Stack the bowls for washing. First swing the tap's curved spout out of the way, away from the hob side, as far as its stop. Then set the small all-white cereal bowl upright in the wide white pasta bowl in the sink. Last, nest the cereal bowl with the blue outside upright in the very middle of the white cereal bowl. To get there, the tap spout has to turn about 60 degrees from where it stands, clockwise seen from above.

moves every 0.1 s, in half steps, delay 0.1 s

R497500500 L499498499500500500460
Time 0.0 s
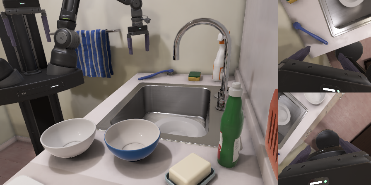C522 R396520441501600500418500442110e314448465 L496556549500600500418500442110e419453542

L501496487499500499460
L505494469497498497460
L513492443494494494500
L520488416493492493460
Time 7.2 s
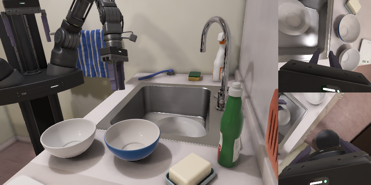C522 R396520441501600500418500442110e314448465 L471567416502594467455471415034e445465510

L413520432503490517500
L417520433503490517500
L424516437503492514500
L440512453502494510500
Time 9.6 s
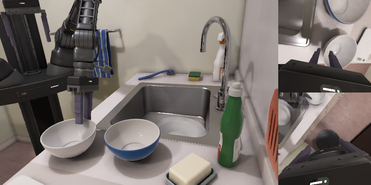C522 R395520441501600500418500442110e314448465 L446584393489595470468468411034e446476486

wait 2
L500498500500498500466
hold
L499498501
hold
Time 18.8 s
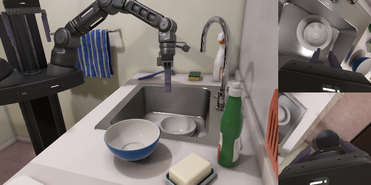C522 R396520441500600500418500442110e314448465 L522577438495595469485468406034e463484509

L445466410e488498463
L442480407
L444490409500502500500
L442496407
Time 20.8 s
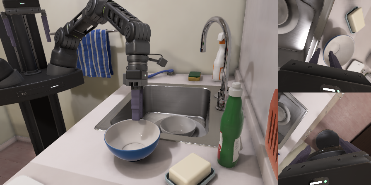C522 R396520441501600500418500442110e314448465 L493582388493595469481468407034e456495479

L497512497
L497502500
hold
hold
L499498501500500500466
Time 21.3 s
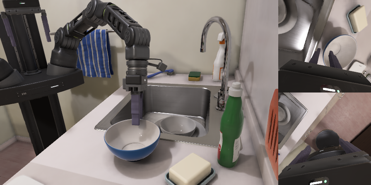C522 R396520441501600500418500442110e314448465 L493583387493595469481468407034e456496479

hold
hold
hold
hold
hold
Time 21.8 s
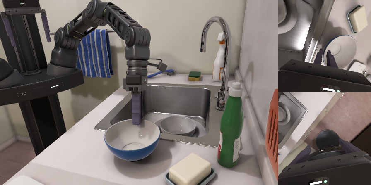C522 R396520441501600500418500442110e314448465 L493583387493595469481468407008e456496479

hold
hold
hold
hold
L499478504
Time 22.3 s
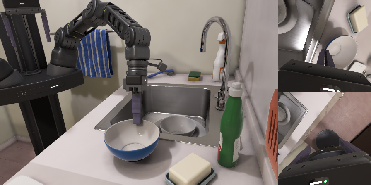C522 R396520441501600500418500442110e314448465 L493584387493595469482469407005e456497479

L503458508
L513434521
L525426544
L539446569497498500500
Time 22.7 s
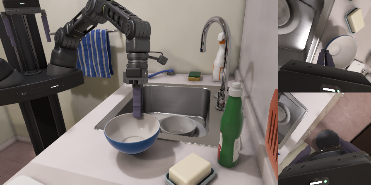C522 R396520440501600500418500442110e314449465 L494576390493595470481469407005e455493481

L549476584
L555492593499498499500
L555494593
L552496593499496501500e519490561
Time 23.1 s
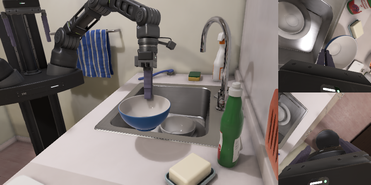C522 R396520441501600500418500442110e314449465 L505570407494595470482469407005e458485493

L554496594
L554496594
L551498591499498499500
L552508590
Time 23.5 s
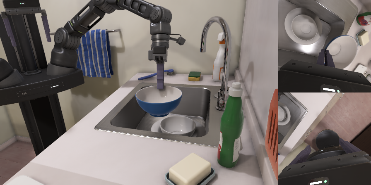C522 R396520441501600500418500442110e314448465 L518570430494595470484469406005e462483508

L551518588499498499500
L549536584497496500500
L545550577497496500500
L536568566
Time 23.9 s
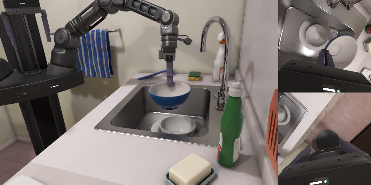C522 R396520441501600500418500442110e314448465 L530577449495595469486469406005e466487515

L529580553499498499500
L520586539499496499500
L515584528
L507564515
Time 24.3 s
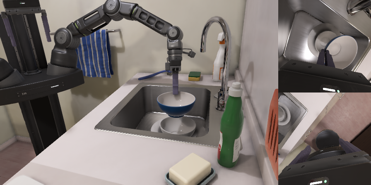C522 R396520441501600500418500442110e314448465 L536595460496595469487469406005e471497517

L502540510
L497514503497500500500
hold
L497494500
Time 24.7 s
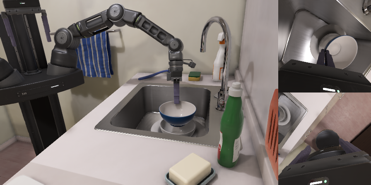C522 R396520441501600500418500442110e314448465 L537604462496595469487469406005e472501517

hold
L497498500
L497508500
L500520500496500501500
L501534501
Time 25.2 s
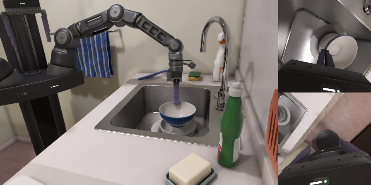C522 R396520441501600500418500442110e314448465 L537606462496595469487469406005e473503516

L500542500
L499536499
L499526499
L497518500
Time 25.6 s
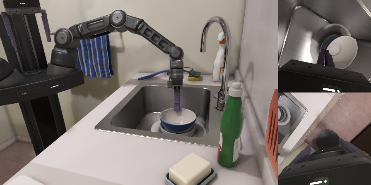C522 R396520441501600500418500442110e314448465 L538614462495595468488468406005e474508516

L497510500
hold
hold
hold
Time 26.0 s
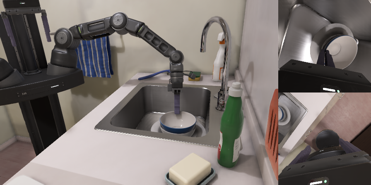C522 R396520441501600500418500442110e314448465 L538618462495595468488468406005e475511515

L497498500500500500529
hold
hold
hold
hold
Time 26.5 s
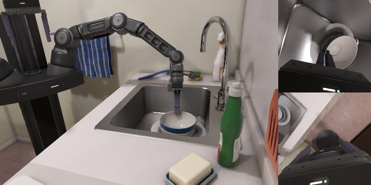C522 R396520441501600500418500442110e314448465 L538618462495595469488468406017e475511515

hold
hold
hold
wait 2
L497484506500500500540
